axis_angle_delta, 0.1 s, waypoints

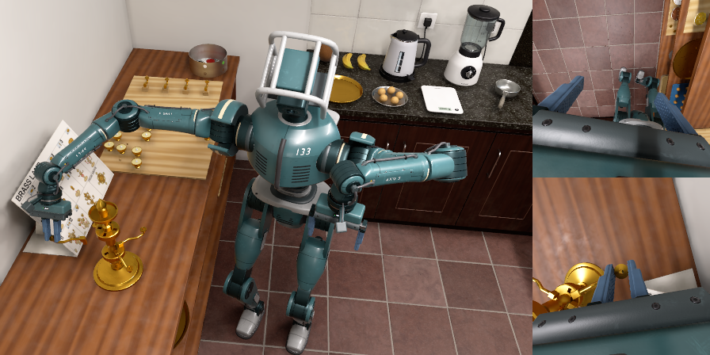R 506 -602 195, 38 10 -92, 19 -98 -3, 21. L 382 228 443, 0 0 -100, 0 -100 0, 110. Base. Camera 1219 319 1407, -69 -23 -68, -36 93 4

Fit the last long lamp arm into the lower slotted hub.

right position: 4.0 7.5 -1.6; rotation: 0.04 -0.19 0.98 29.7; gripper: 0.0
left position: 0.0 0.0 -0.1
base: -0.1 0.0 0.0
